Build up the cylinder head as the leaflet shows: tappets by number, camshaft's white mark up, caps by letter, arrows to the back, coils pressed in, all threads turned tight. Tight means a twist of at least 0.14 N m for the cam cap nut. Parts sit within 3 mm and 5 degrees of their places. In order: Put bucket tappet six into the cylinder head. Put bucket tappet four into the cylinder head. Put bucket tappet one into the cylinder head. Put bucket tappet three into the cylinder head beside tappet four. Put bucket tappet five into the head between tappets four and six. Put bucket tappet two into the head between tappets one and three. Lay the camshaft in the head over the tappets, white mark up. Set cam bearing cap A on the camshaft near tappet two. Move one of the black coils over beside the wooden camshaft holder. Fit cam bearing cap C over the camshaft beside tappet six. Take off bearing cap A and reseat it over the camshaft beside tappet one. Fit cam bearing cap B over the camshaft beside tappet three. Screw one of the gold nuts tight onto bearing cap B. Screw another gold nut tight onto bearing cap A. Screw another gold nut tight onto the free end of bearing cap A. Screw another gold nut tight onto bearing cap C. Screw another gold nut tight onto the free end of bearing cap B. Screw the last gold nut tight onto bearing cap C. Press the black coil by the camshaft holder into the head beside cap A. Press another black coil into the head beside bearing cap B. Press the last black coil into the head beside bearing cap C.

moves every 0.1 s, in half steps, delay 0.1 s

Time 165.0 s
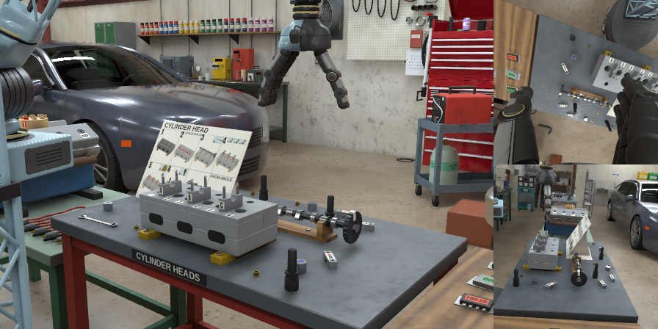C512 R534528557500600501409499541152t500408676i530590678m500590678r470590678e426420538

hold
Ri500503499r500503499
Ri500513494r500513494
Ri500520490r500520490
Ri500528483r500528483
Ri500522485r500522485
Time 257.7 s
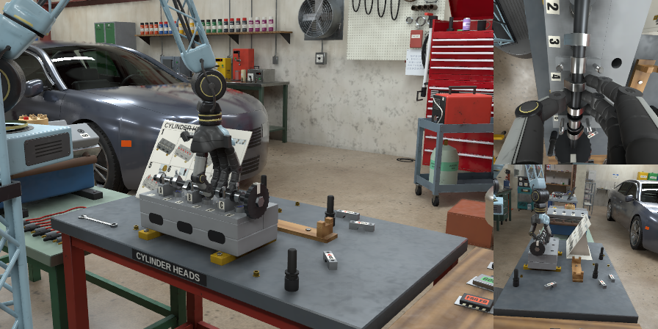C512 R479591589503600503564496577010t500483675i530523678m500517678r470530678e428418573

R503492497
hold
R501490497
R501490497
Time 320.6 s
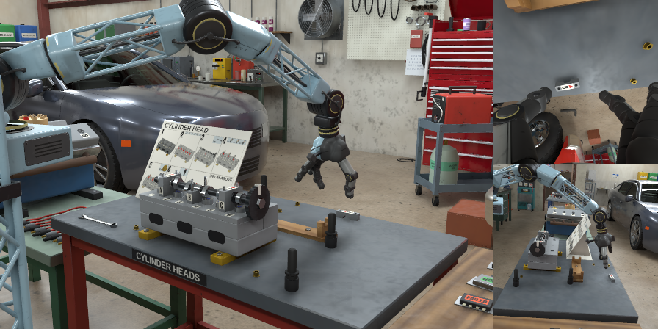C512 R569605647515597519435495575088t500443676i530625657m500554678r470625657e476485573

R552530518501484491500
R528520510500492494500
R507516506
R499512503
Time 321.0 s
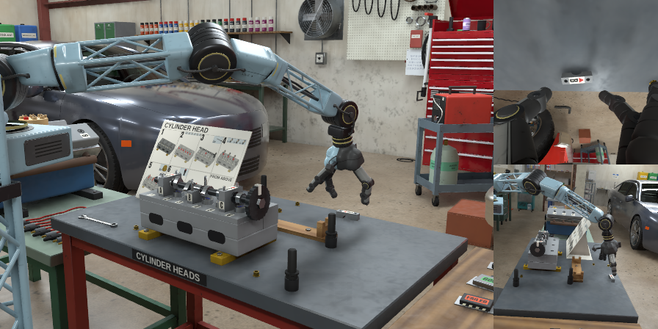C512 R581613650517596520425499566088t500443676i530625657m500554678r470625657e478502578

R498508501
R498504501
hold
R500500500
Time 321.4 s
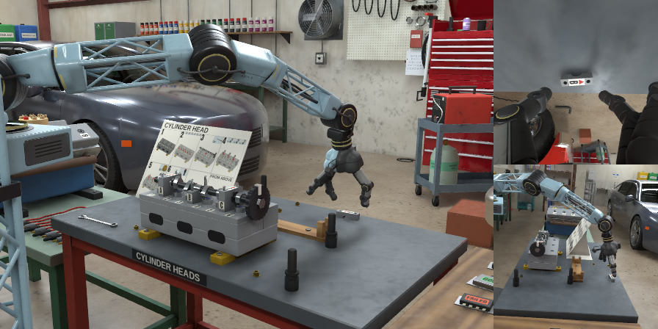C512 R581615650518596521425500567088t500443676i530625657m500554678r470625657e478503578

hold
hold
hold
R499522503500486500500
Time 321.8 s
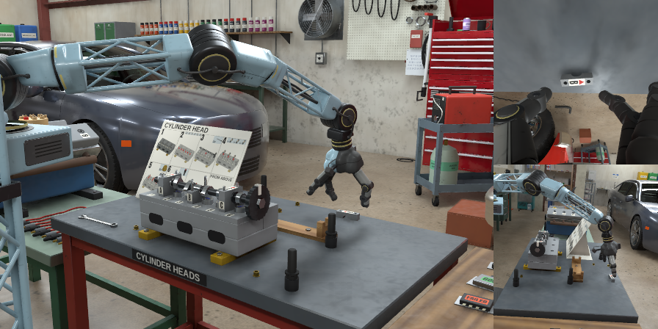C512 R581615650518596521425500567088t500443676i530625657m500554678r470625657e478503578

R500546504500474500500
R499550503500480500500
R501534502502490499500
R500522500
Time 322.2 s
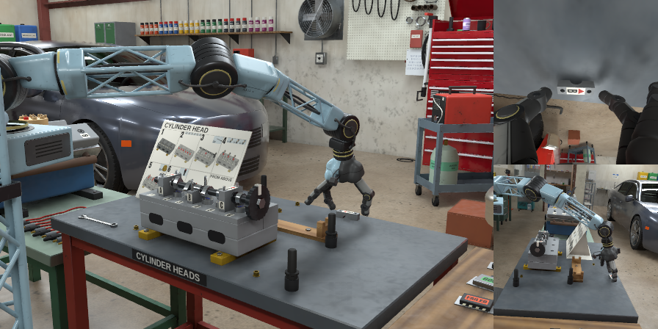C512 R581622651515596522418500557088t500443676i530625657m500554678r470625657e479511579

R500520500
R500512500
hold
hold
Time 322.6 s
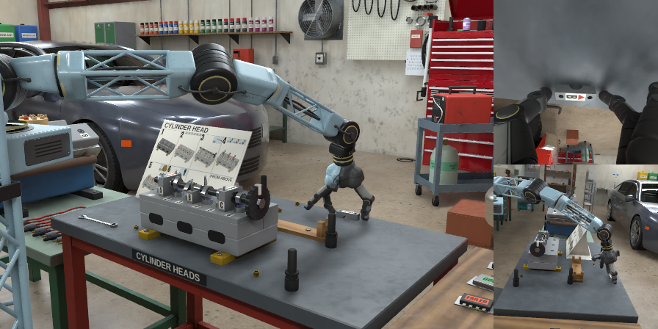C512 R581626651515596524417499555088t500443676i530625657m500554678r470625657e479515579

hold
Rt500503500m500496500
Rt500505500m500495500
Rm500495500
Rt500505500m500495500
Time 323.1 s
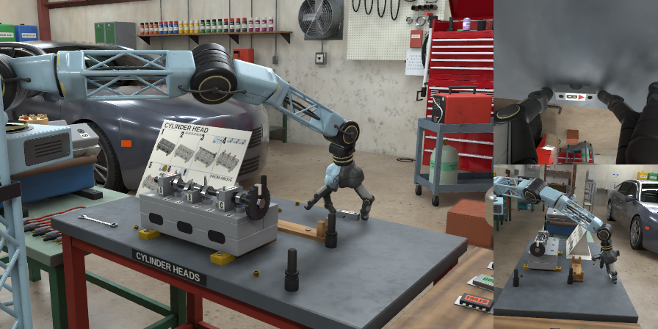C512 R581626651515596524417500556082t500446676i530625657m500551678r470625657e479515579

Rt500505500m500495500
Rt500505500m500495500
Rt500505500m500495500
Rt500505500m500495500
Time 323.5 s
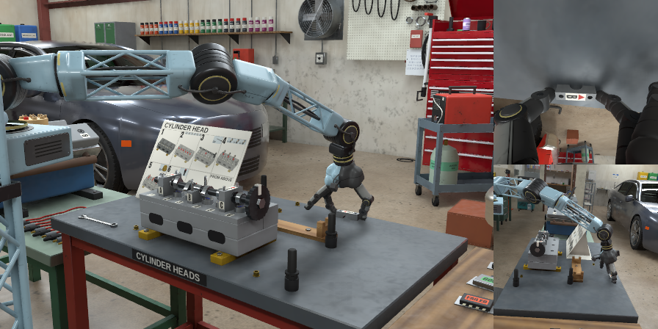C512 R581626651515596524417500556071t500451676i530625657m500546678r470625657e479515579

Rt500501500m500499500
Rt500506499i500498502m500491499r500498501
Rt500512498i500493506m500482497r500495504
Rt500516497m500475494r500493506
R500498500i500492506m500476495r500492506
R500492500t500517497i500492506m500475494r500492506
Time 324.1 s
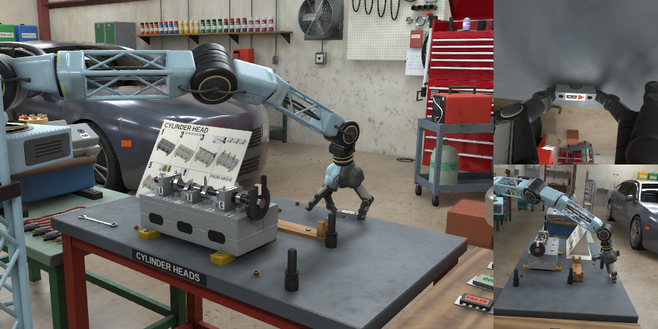C512 R581626651515596524417500556066t500453676i530620661m500543678r470621660e479515579

R498486501i500492506m500475495r500492506
R498482501i500492505r500492505
R495472498498502501500i500492505r500492505
R489454494498506501500i500492505r500492505
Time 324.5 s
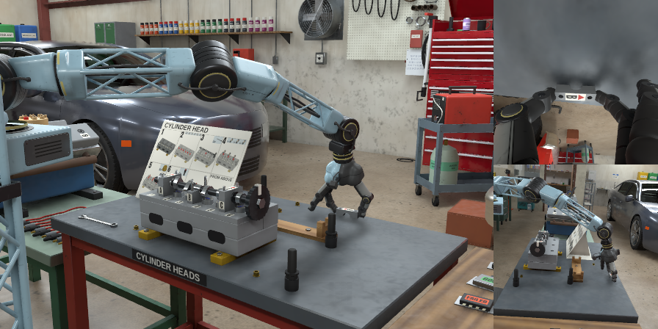C512 R581624651515596524417500556066t500454675i530610668m500543678r470611668e479513578

R473440487498512501500i500492505r500492505e497420467
R452442476499518503500i500492504r500492505e495402457
R439446473498524505500e488396464
R432444469499528507500
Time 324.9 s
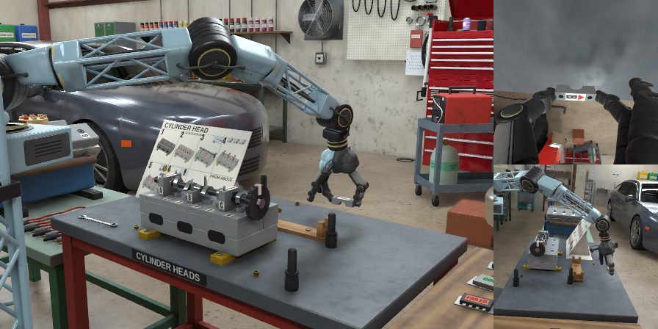C512 R575613648517596521422500563066t500454675i530601674m500543678r470601674e478496572

R427440469499530507500i500496502r500499500
R425436464496530506500
R423436464496532506500
R421434465498534505500i500499500r500498500
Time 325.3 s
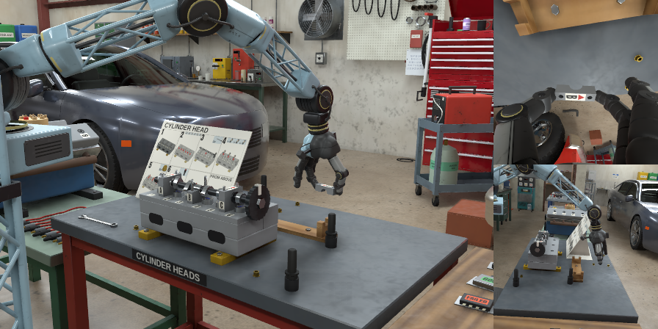C512 R560601641518597516438498578066t500454675i530596676m500543678r470598675e472471568

R418432462498534505500
R415430461496536506500r500497501
R411432461496538506500
R406438460495538504500
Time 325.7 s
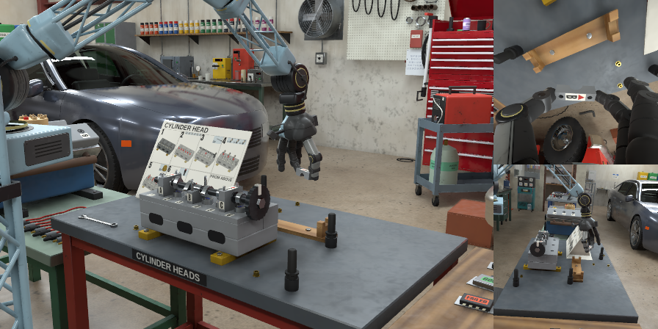C512 R542586633519598510460498592066t500454675i530594676m500543678r470595676e458447568

R402448455497540503500
R398458455496544502500
R394472452496546502500
R391484454496546502500
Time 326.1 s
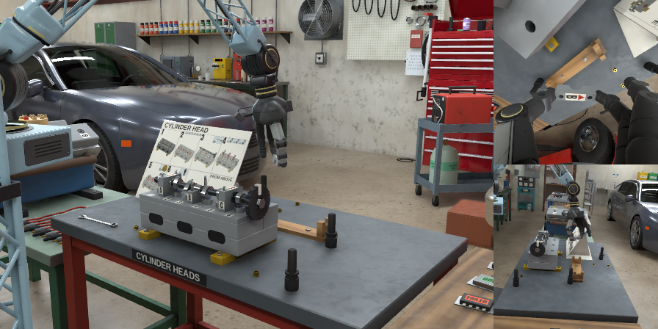C512 R521575623520598503490500599066t500454675i530594676m500543678r470594676e440427570

R390496452497546499500
R392504451497546497500
R390506452497546497500
R392508453497546497500
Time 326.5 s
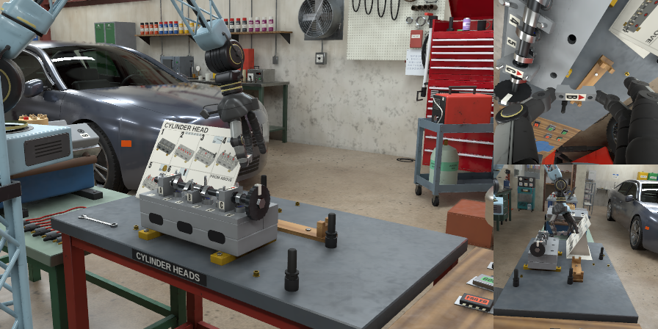C512 R498573612521598494524500597066t500454675i530594676m500543678r470594676e422415577

R395508454496546495500
R403508457498542494500
R424504466498532496500e455484516
R447504476497522497500e472490511
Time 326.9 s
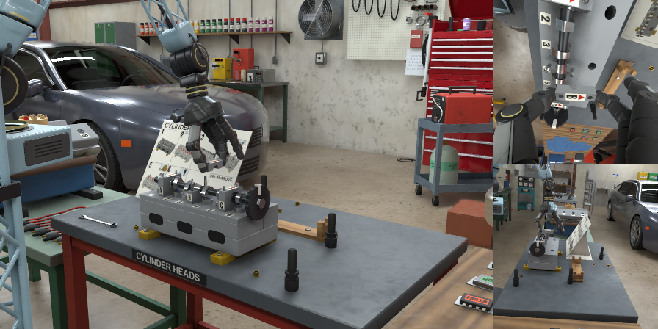C512 R478575603522597487552500585066t500454675i530594676m500543678r470594676e406409584

R475510486497512499500e490500513
R490514497
R500510500
R503506501
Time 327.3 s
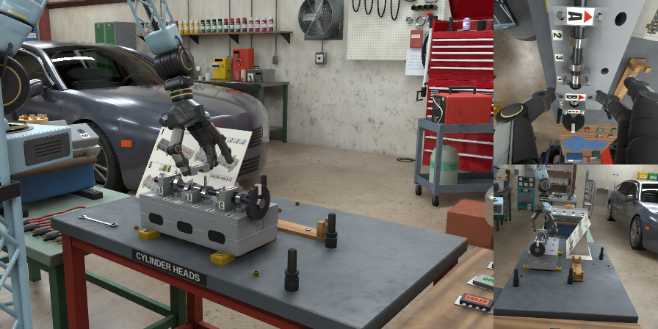C512 R468577599522596483564499577066t500454675i530594676m500543678r470594676e403408586

R501504502
hold
hold
R500502500
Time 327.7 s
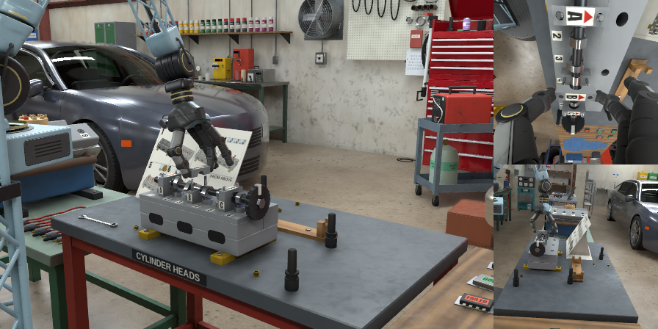C512 R468578599522596483563500577066t500454675i530594676m500543678r470594676e404409587

R502508499503498501500
R501512497
R501510497503500501500
R500510500
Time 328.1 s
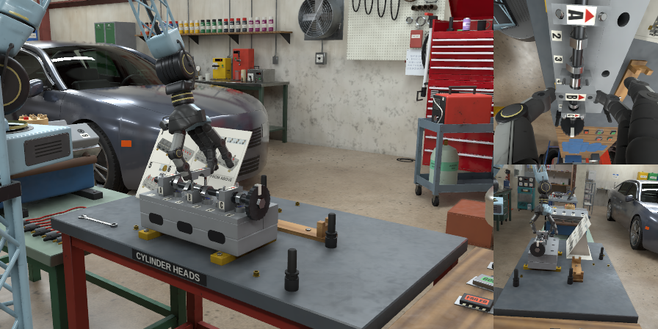C512 R468580598521596484563499578066t500454675i530594676m500543678r470594676e405409587

R500508500
R500508500
hold
hold
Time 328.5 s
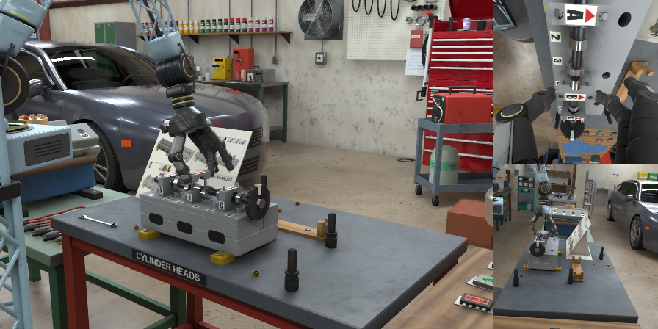C512 R468581598521597485563499578066t500454675i530594676m500543678r470594676e407410588

hold
R499508498
R500518500
R500522500
R500520500
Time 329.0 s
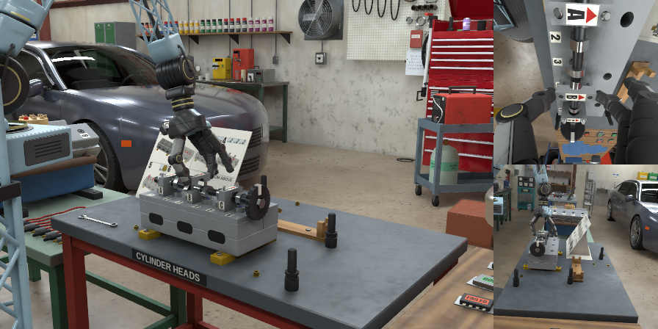C512 R468583598521597485563499578066t500454675i530594676m500543678r470594676e408411590

R499520498
R500518500
R500512500
hold
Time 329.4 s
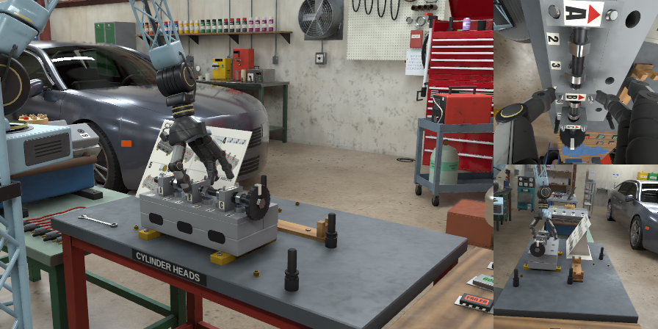C512 R468588598521597484563499578066t500454675i530594676m500543678r470594676e410414594

R500506500
hold
Rt500512499m500480497
Rt500504500m500493500
R500504500t500499500m500500501
R500500500m500501500
R500492500t500499500
